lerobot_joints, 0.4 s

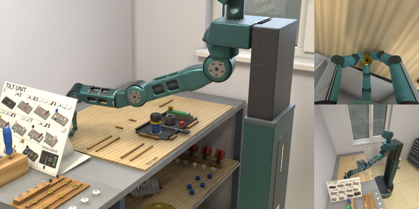R joints -13 60 32 -23 -48 -144, 749 121 812, 17 3 -99, -96 23 -16, 18, tips 0 -16 151, 16 9 152, -15 9 151. Torso joints 556. Base. Camera -611 1579 1629, 49 -81 -33, -86 -52 0
{"j1.pos": -13.0, "j2.pos": 60.4, "j3.pos": 32.0, "j4.pos": -23.0, "j5.pos": -47.9, "j6.pos": -143.6, "grip.pos": 12, "thumb_x.pos": 0.0, "thumb_y.pos": -15.8, "thumb_z.pos": 151.0, "index_x.pos": 15.6, "index_y.pos": 9.0, "index_z.pos": 151.8, "middle_x.pos": -15.4, "middle_y.pos": 8.9, "middle_z.pos": 150.6, "t1.pos": 555.5, "forward.pos": 0.0, "left.pos": 0.0, "turn_left.pos": 0.0}

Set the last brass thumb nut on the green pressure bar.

{"j1.pos": -13.0, "j2.pos": 60.5, "j3.pos": 31.0, "j4.pos": -23.3, "j5.pos": -47.0, "j6.pos": -143.1, "grip.pos": 11, "thumb_x.pos": 0.0, "thumb_y.pos": 9.4, "thumb_z.pos": 134.8, "index_x.pos": -18.4, "index_y.pos": -10.0, "index_z.pos": 123.8, "middle_x.pos": 16.6, "middle_y.pos": -7.1, "middle_z.pos": 126.6, "t1.pos": 594.2, "forward.pos": 0.1, "left.pos": 0.0, "turn_left.pos": 0.0}
